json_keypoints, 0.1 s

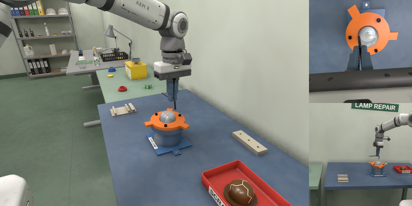R 639 202 171, -1 0 -100, -100 -5 1, 4. Camera 385 -311 419, 31 85 -42, 93 -36 -4
{"arm": {"points": [640.4, 201.3, 291.4, 651.1, 202.3, 171.4, 627.5, 201.1, 171.6]}}

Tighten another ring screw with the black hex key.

{"arm": {"points": [649.6, 208.2, 291.1, 657.6, 214.2, 171.1, 640.8, 203.3, 171.2]}}
